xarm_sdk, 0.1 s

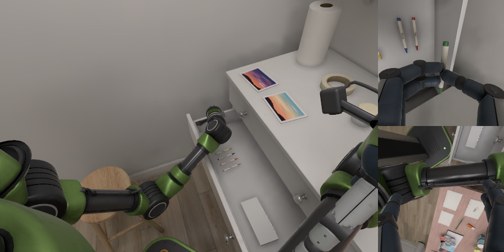R 255 -289 1091, -23 11 -97, 86 -44 -25, 126, tips 0 -75 146, 12 74 147, -12 74 147. L 728 101 627, 56 22 -80, 60 56 57, 0, tips 0 9 129, 12 -7 131, -12 -7 131. Camera 117 -207 1361, 53 42 -74, 48 -87 -15
right.set_servo_cartesian([255.4, -288.8, 1091.0, -165.6, 0.5, 63.0])
right.set_gripper_position(850)
right.move_thumb(0.0, -74.8, 145.6)
right.move_index(11.5, 73.6, 146.7)
right.move_middle(-11.5, 73.6, 146.7)
left.set_servo_cartesian([728.0, 100.7, 627.0, 144.4, 10.3, 125.5])
left.set_gripper_position(0)
left.move_thumb(0.0, 8.7, 128.9)
left.move_index(11.5, -7.1, 130.8)
left.move_middle(-11.5, -7.1, 130.8)

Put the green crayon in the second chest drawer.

left.set_servo_cartesian([718.8, 92.5, 593.1, 156.3, 6.5, 130.3])
left.move_thumb(0.0, -5.4, 119.7)
left.move_index(11.5, 5.7, 121.8)
left.move_middle(-11.5, 5.7, 121.8)
